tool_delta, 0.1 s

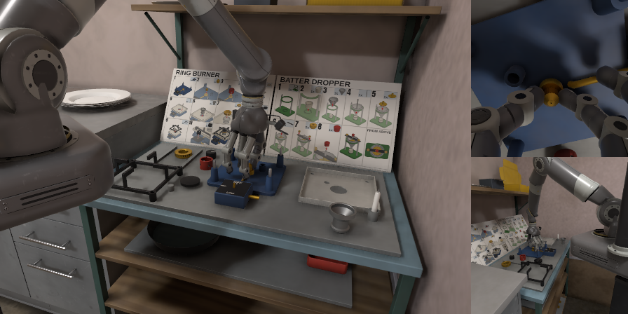R 50 393 880, 0 100 0, -61 0 -79, 14, tips 0 -18 178, 30 59 178, 0 19 179, -30 59 178. Base. Camera 1231, 1 39 92, 100 -2 0

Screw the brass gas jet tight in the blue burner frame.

R500501502500500538486t500499495i500500500m500488496r500500500 B500500500
